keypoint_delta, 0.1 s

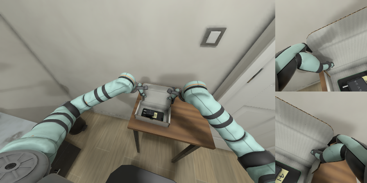R 177 423 344, -33 94 8, 42 7 91, 0, tips 31 40 101, 18 61 105, 4 30 88. L 15 422 387, 33 94 -8, -9 -6 -99, 6, tips 29 -29 105, 17 -62 106, 5 -33 91. Base. Camera 1353, -3 71 70, 100 4 0

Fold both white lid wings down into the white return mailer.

R495500501496500491503501509t499486504i500500500m500507505 L494501502499499495501499504t499497499i500501500m498492506 B500500500
